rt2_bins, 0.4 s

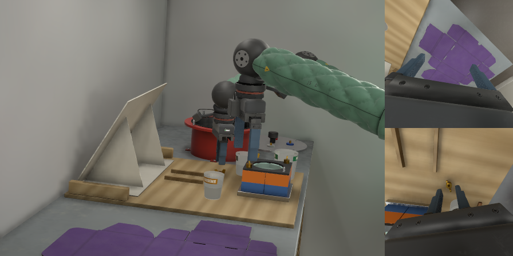R 740 -343 63, 0 1 -100, -2 -100 -1, 31. L 824 197 234, 0 0 -100, 0 100 0, 110. Base. Camera 1236 1571 576, -20 -96 -21, -98 19 7

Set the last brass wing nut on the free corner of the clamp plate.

0 128 128 113 127 127 145 183 128 128 128 128 128 128 0 128 128 128
